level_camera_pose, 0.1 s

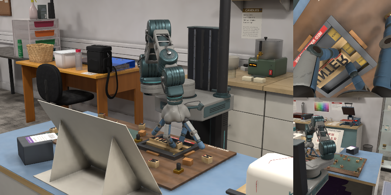R 114 532 1439, 7 100 6, -68 9 -73, 29, tips 0 -24 157, 116 0 145, 0 24 157, -119 0 143. Base. Camera 585, 0 24 97, 100 1 0
R528633610507600506432509427029t500500500i500500500m500500500r500500500 B500500500

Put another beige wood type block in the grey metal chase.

R529634610502600501432502427014t500501500i501500499m500497499
